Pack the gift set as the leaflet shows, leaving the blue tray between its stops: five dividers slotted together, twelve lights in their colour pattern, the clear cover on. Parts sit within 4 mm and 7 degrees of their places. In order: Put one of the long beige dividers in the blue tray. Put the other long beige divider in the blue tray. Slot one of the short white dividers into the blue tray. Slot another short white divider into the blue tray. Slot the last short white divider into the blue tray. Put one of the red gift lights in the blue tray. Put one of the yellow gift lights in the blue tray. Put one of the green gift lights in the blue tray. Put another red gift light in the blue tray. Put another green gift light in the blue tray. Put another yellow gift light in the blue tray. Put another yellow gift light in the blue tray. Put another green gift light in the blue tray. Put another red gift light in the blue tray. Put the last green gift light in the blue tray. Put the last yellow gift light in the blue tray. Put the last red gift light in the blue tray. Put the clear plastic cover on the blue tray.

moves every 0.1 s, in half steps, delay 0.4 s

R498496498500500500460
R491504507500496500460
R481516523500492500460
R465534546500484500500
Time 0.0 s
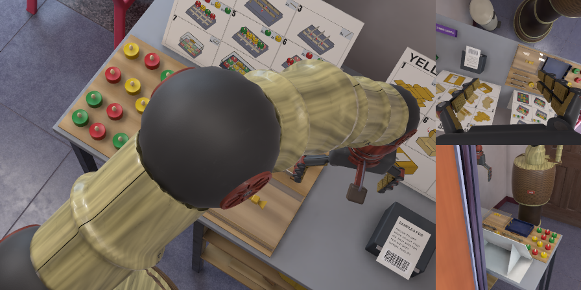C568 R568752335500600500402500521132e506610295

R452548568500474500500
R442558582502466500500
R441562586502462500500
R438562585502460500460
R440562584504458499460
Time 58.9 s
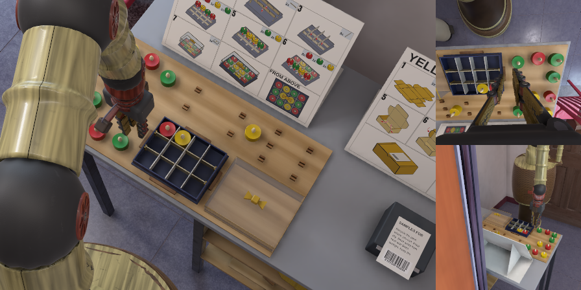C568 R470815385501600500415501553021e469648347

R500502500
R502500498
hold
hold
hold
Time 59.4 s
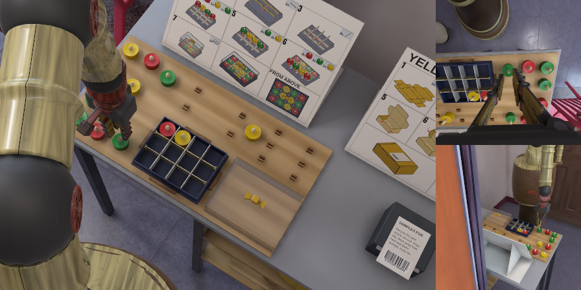C568 R464817385500600500415500553021e463650348

R502512498
R502524498
R502528498
R502520500500500500486
R502512498
R501504496
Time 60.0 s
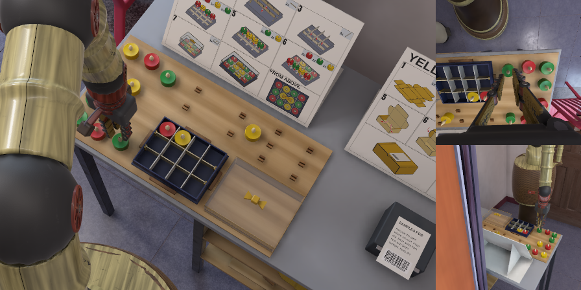C568 R464818385500600500415500553021e463651348

hold
R502498498
hold
hold
R500498498
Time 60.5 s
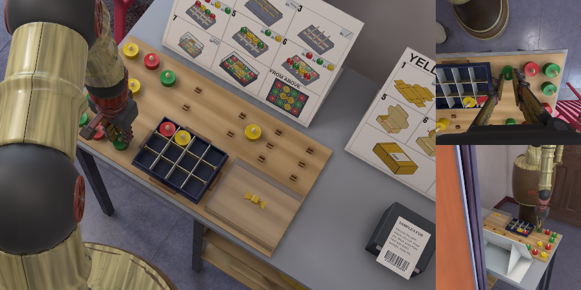C568 R464824385500600500415500553019e463656351

R500498498502500500497
R500498498502500500497
R502498498500500500497
R502498498500500500497
R502498498500500500497
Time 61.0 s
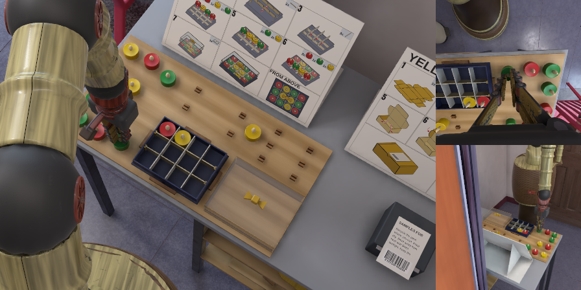C568 R464824385500600500415500553009e463656351

R502498498500500500497
R502498498500500500497
R502494498500500502497
R502478498500500500497
R506460497
R522442497500500500497
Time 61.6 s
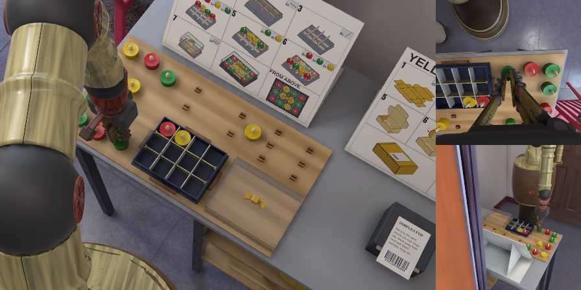C568 R464824385500600500415500553009e463656351

R543440493
R574450492500500500497
R595468489500500500497
R608484489500500500497
R610492491500500500497
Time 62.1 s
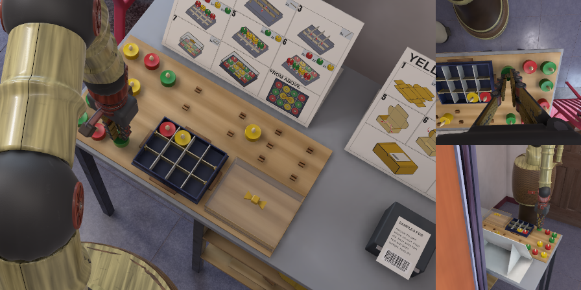C568 R465817385500600500415500553009e464650348

R610496489500500498497
R608500489500500498497
R593508489500500498497
R573520490
R543526493
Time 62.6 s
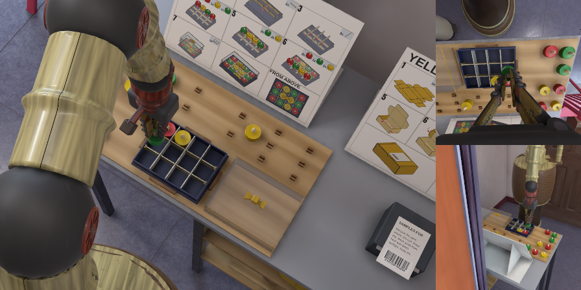C568 R487810383499600501415499553009e479645343

R518524497
R502516498
R498506498
R498500498
hold
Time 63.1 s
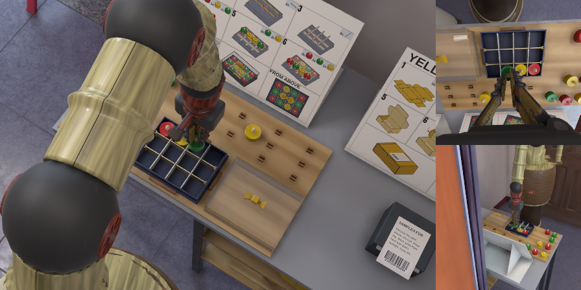C568 R508814381499600500415499553009e493649342

hold
hold
R500502498
R500506498
R499508496
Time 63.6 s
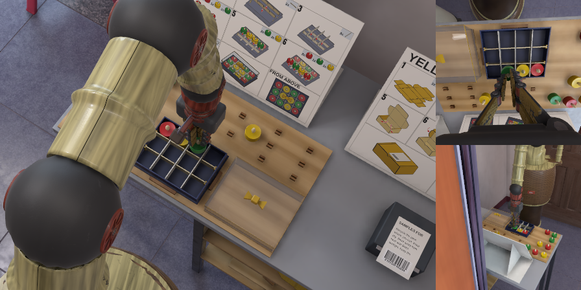C568 R508816381500600500415500553009e493651343

R500508498
R500508498
R500508498
R500506498
R500506498
R500508498
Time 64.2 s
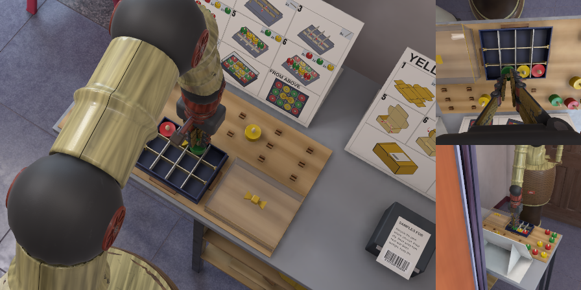C568 R508818381500600500415500553009e493653344

R500508498
R500508498
R500506498
hold
hold
